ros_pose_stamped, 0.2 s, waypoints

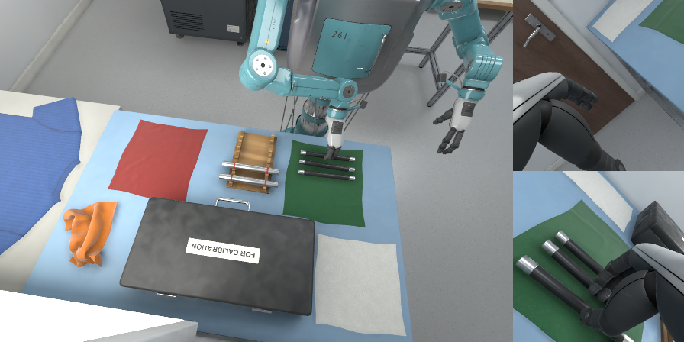R 371 5 891, 0 0 -100, 100 -2 0, 20, tips 15 30 123, 21 65 125, 5 66 125. L 310 350 980, -2 0 -100, -100 0 2, 96, tips 15 12 123, 21 -106 124, 4 -106 125. Base. Camera 905 -213 1683, -46 -3 -89, -14 99 3
right_pose: {position: {x: 0.3714, y: 0.0048, z: 0.8914}, orientation: {x: 0.713, y: 0.701, z: 0.000, w: 0.001}}
right_gripper: {position: 0.0205}
right_thumb: {thumb_x: 0.0152, thumb_y: 0.0301, thumb_z: 0.1234}
right_index: {index_x: 0.0211, index_y: 0.0650, index_z: 0.1254}
right_middle: {middle_x: 0.0046, middle_y: 0.0661, middle_z: 0.1248}
left_pose: {position: {x: 0.3105, y: 0.3495, z: 0.9805}, orientation: {x: 0.707, y: -0.707, z: -0.005, w: 0.007}}
left_gripper: {position: 0.0960}
left_thumb: {thumb_x: 0.0151, thumb_y: 0.0120, thumb_z: 0.1231}
left_index: {index_x: 0.0212, index_y: -0.1056, index_z: 0.1242}
left_middle: {middle_x: 0.0041, middle_y: -0.1062, middle_z: 0.1253}
base: {forward: 0.0000, left: 0.0000, turn_left: 0.000}

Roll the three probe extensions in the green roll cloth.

right_pose: {position: {x: 0.3703, y: -0.0024, z: 0.9154}, orientation: {x: 0.713, y: 0.701, z: 0.000, w: 0.001}}
right_gripper: {position: 0.0229}
right_thumb: {thumb_x: 0.0152, thumb_y: 0.0276, thumb_z: 0.1241}
right_index: {index_x: 0.0210, index_y: 0.0649, index_z: 0.1253}
right_middle: {middle_x: 0.0046, middle_y: 0.0656, middle_z: 0.1248}
left_pose: {position: {x: 0.3103, y: 0.3495, z: 0.9805}, orientation: {x: 0.707, y: -0.707, z: -0.005, w: 0.007}}
base: {forward: -0.0003, left: -0.0004, turn_left: 0.000}
